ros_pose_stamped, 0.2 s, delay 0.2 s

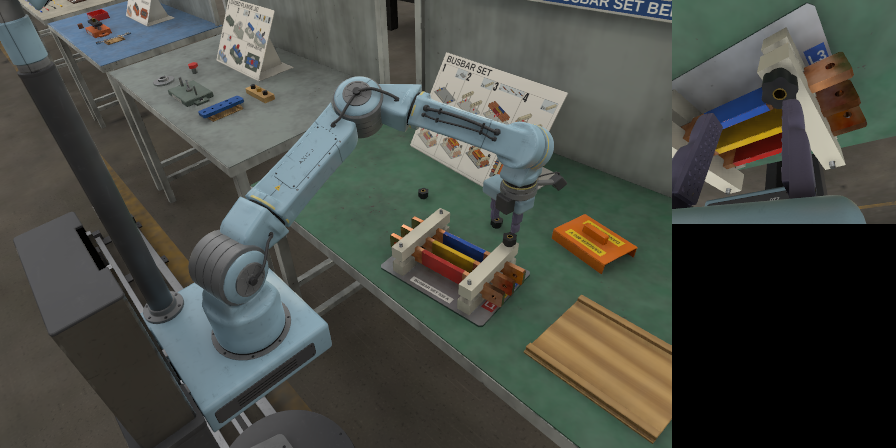R 592 -239 136, 0 -1 -100, -16 -99 0, 48. Camera -119 -666 824, 42 65 -63, 78 -62 -12
pose: {position: {x: 0.5925, y: -0.2390, z: 0.1360}, orientation: {x: 0.997, y: -0.080, z: 0.002, w: 0.002}}
gripper: {position: 0.0478}

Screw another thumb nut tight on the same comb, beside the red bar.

pose: {position: {x: 0.6131, y: -0.2137, z: 0.1369}, orientation: {x: 0.960, y: 0.279, z: 0.002, w: 0.001}}
